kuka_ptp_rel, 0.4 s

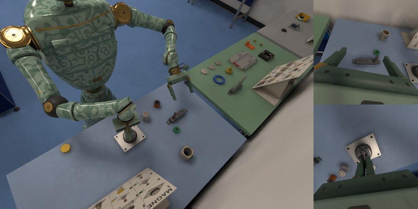R joints 70 5 -56 69 103 -134 -68, 543 -43 124, 0 1 -100, -20 -98 -1, 4. L joints 43 68 -50 117 44 -54 -115, 554 321 160, 82 -12 -57, -15 -99 0, 110. Torso joints 370. Base. Camera 846 -204 855, -38 42 -82, 63 77 10

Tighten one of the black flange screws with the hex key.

R: PTP_REL {A1 1.78, A2 2.32, A3 -4.04, A4 1.66, A5 2.33, A6 3.23, A7 44.90}
R: GRIP(0.0)
L: PTP_REL {A1 0.04, A2 0.03, A3 0.01, A4 0.01, A5 0.07, A6 -0.01, A7 -0.02}
